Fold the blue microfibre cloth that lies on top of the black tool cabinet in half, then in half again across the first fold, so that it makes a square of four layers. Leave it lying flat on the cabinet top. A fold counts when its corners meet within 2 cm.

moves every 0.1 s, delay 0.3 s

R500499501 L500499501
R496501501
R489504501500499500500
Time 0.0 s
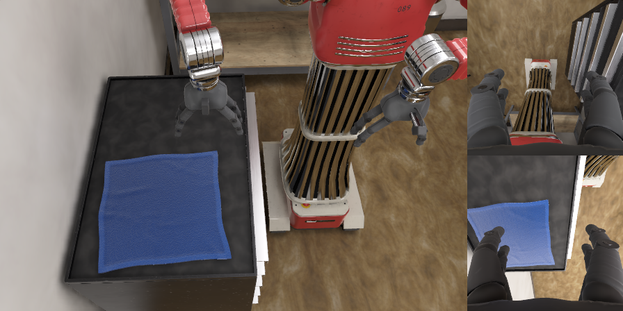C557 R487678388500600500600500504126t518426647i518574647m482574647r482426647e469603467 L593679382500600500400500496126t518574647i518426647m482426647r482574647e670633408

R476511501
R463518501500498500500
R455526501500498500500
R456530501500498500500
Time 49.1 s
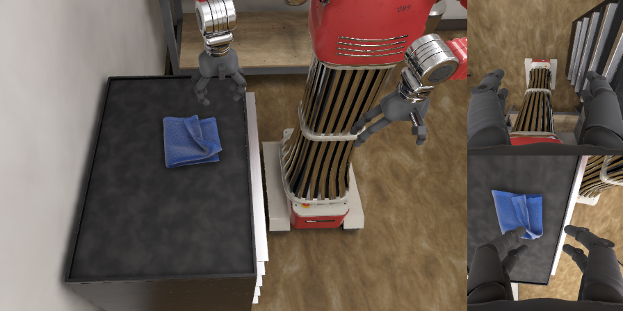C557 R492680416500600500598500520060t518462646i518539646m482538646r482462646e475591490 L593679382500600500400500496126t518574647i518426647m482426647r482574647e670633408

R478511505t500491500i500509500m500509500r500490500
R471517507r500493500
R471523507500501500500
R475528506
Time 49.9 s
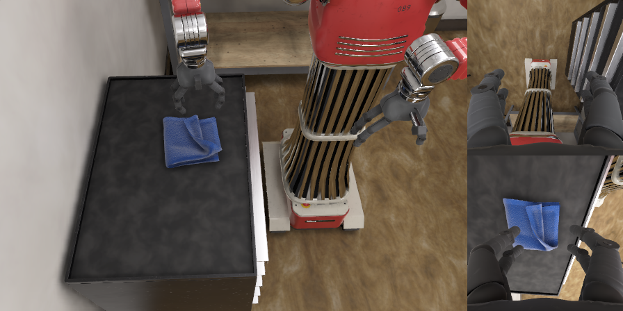C557 R477693419500600501598499519079t518453646i518547646m482547646r482453646e470597492 L593679382500600500400500496126t518574647i518426647m482426647r482574647e670633408

R500534503500501501500
R502528502
R503520501
R503512501
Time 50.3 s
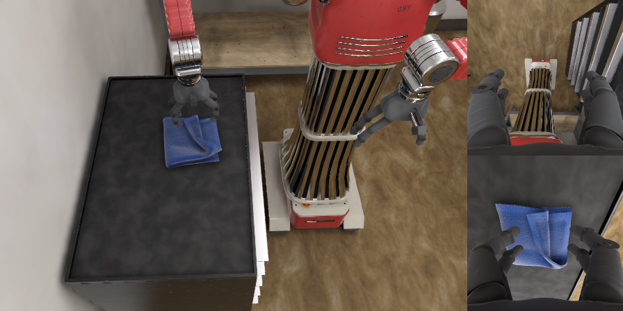C557 R474710420501600500598499518079t518453646i518547646m482547646r482452646e466603488 L593679382500600500400500496126t518574647i518426647m482426647r482574647e670633408

R506504502
R510500503
R515498503
R519498504
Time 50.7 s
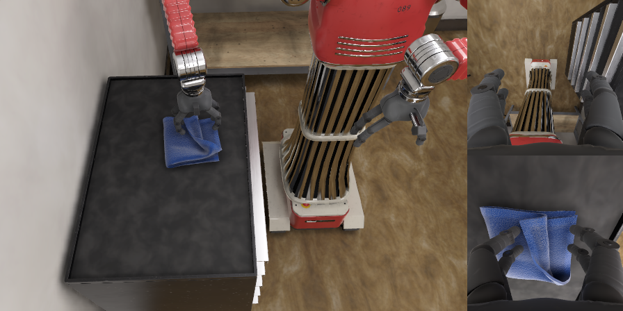C557 R475718420500600500598500518079t518453646i518547646m482547646r482452646e464608484 L593679382500600500400500496126t518574647i518426647m482426647r482574647e670633408

R521499505
R522499505
R523498504
R523497504
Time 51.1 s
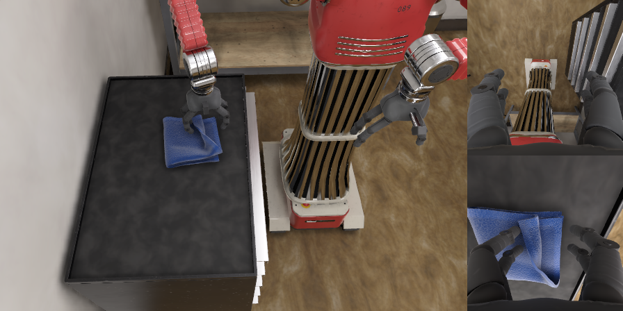C557 R482718422500600500598500518079t518453646i518547646m482547646r482452646e464607483 L593679382500600500400500496126t518574647i518426647m482426647r482574647e670633408

R522496505
R521495505
R519491504
R518487504
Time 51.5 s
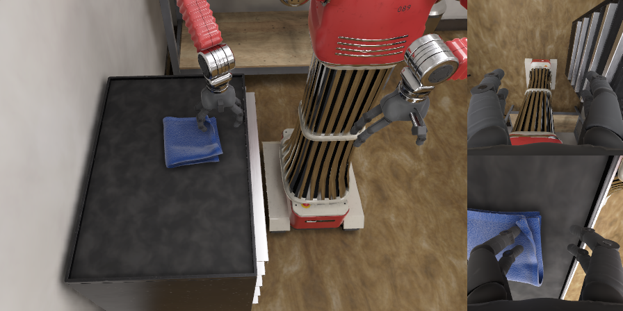C557 R492717424499600500598501518079t518453646i518547646m482547646r482452646e465606481 L593679382500600500400500496126t518574647i518426647m482426647r482574647e670633408

R516481503
R513475503
R510469502
R508466502
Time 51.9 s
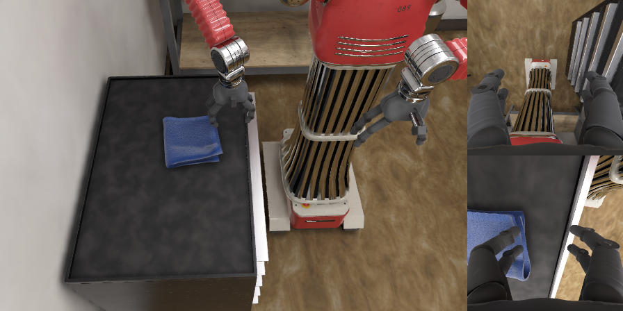C557 R500713425499600500598500518079t518453646i518547646m482547646r482452646e466604480 L593679382500600500400500496126t518574647i518426647m482426647r482574647e670633408

R505463502
R502462501
R500465500
R500473501
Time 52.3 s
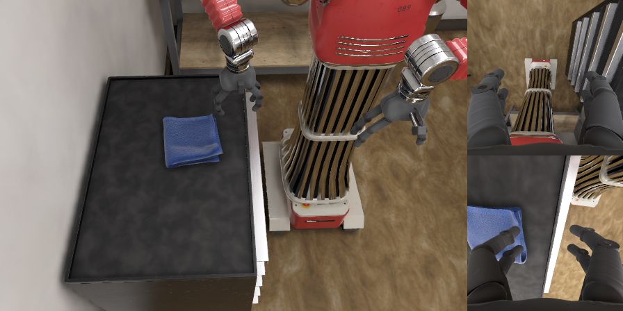C557 R504700426499600500598501518079t518453646i518547646m482547646r482452646e469598485 L593679382500600500400500496126t518574647i518426647m482426647r482574647e670633408

R500484501
hold
hold
hold
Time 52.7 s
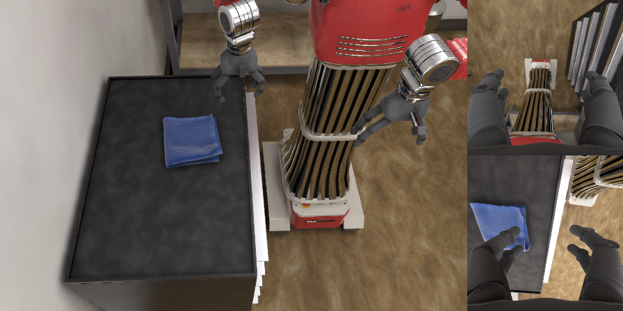C557 R504687426500600500598500518079t518453646i518547646m482547646r482452646e472594493 L593679382500600500400500496126t518574647i518426647m482426647r482574647e670633408

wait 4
R494502501t500505500i500496500m500496500r500504500
R488507501t500508500i500492500m500492500r500507500
R479514501t500511500i500489500m500489500r500510500
R472522502t500510500i500489500m500489500r500511500
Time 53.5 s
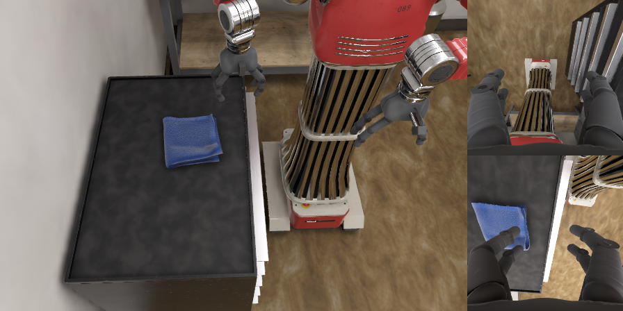C557 R504687426500600500598500518079t518453646i518547646m482547646r482452646e473593493 L593679382500600500400500496126t518574647i518426647m482426647r482574647e670633408

R471529502t500504500r500507500
R475532502t500516497i500476495m500476495r500524495
R481535501t500502500i500499500m500499500r500501500
R488536501t500506499i500494499m500494499r500507499
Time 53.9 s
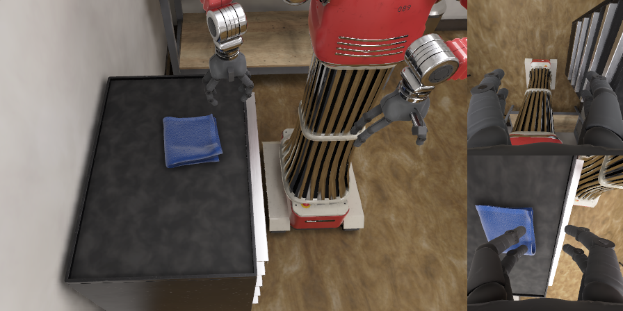C557 R496693426500600500598500518058t518464646i518537646m482537646r482462646e470596495 L593679382500600500400500496126t518574647i518426647m482426647r482574647e670633408

R494534502t500494501i500509502m500509502r500492502
R499530501t500496501r500495501
R502520501
R504512502
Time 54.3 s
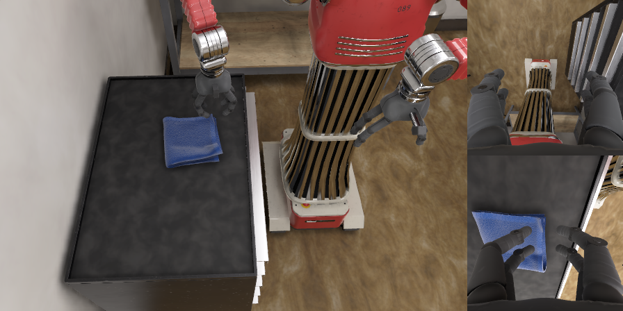C557 R487709426500600501598500518040t518471646i518527645m482527645r482472646e466603491 L593679382500600500400500496126t518574647i518426647m482426647r482574647e670633408

R506504502
R509500502
R511499503
R513500503
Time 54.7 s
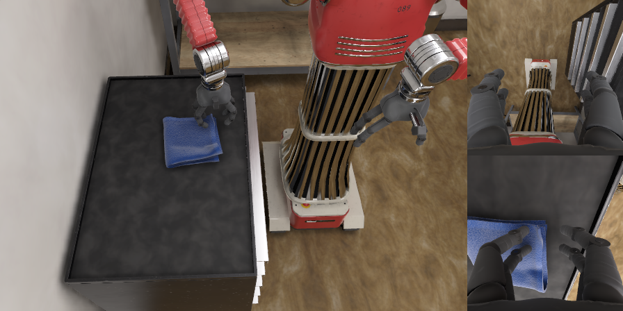C557 R487719427500600500598500518049t518467647i518532646m482532646r482468646e463608486 L593679382500600500400500496126t518574647i518426647m482426647r482574647e670633408

R513499502
R513499503
R512498503
R511497503
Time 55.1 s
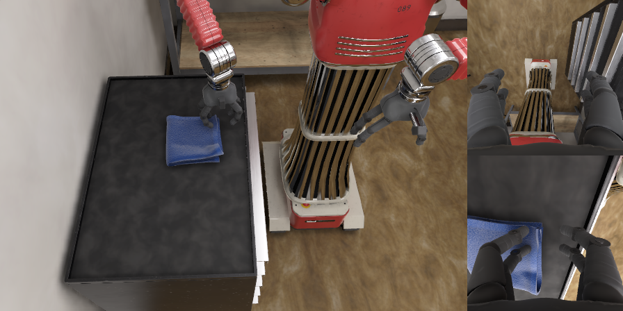C557 R492719428500600500598500518049t518467647i518532646m482532646r482467647e463609485 L593679382500600500400500496126t518574647i518426647m482426647r482574647e670633408

R510493503
R510489502
R508481502
R506473502
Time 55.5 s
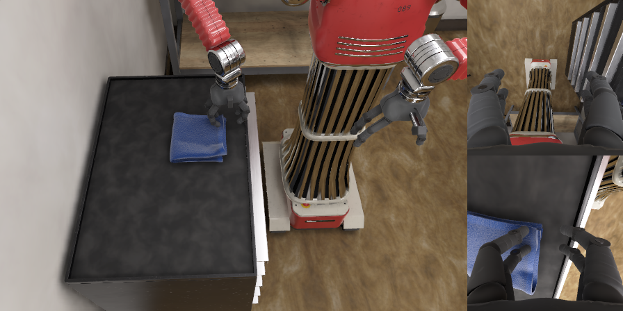C557 R497719428499600500598500518049t518467647i518532646m482532646r482467647e463610484 L593679382500600500400500496126t518574647i518426647m482426647r482574647e670633408

R504465501
R503461501
R502459501
R501459501
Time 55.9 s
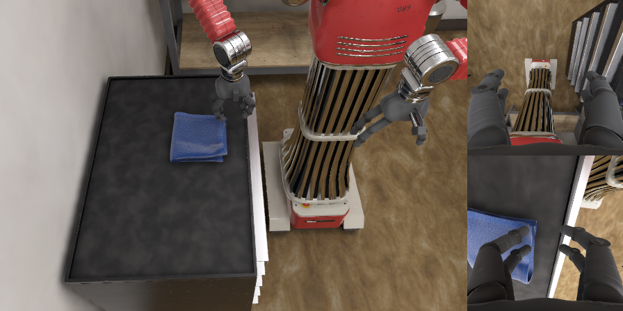C557 R501711429499600500598500518049t518467647i518532646m482532646r482467647e465606486 L593679382500600500400500496126t518574647i518426647m482426647r482574647e670633408

R501466501
R500474501
R499485500
hold
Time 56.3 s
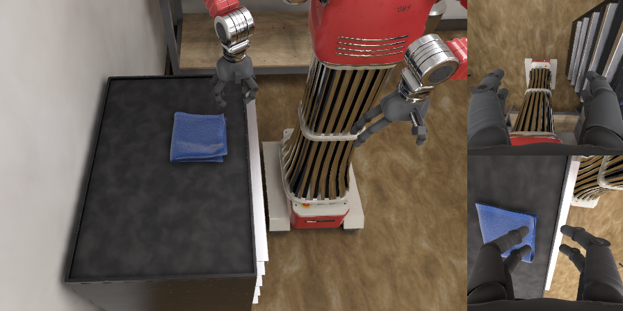C557 R502695429499600500598501518049t518467647i518532646m482532646r482467647e469598495 L593679382500600500400500496126t518574647i518426647m482426647r482574647e670633408

hold
hold
hold
hold
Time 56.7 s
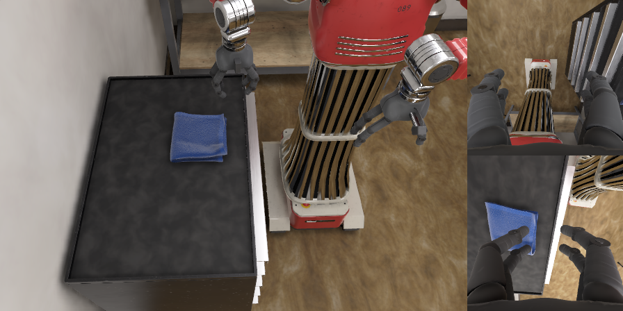C557 R502688429500600500598500518049t518467647i518532646m482532646r482467647e471596498 L593679382500600500400500496126t518574647i518426647m482426647r482574647e670633408

hold
hold
hold
hold
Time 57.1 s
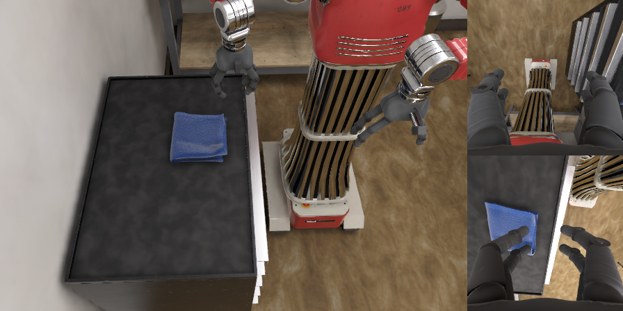C557 R502688429500600500598500518049t518467647i518532646m482532646r482467647e471596498 L593679382500600500400500496126t518574647i518426647m482426647r482574647e670633408

hold
hold
hold
hold
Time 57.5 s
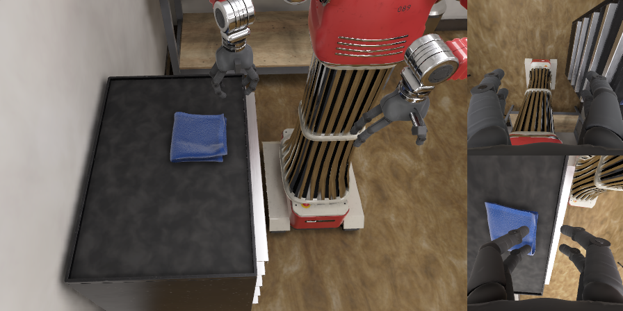C557 R502688429500600500598500518049t518467647i518532646m482532646r482467647e471596498 L593679382500600500400500496126t518574647i518426647m482426647r482574647e670633408

done
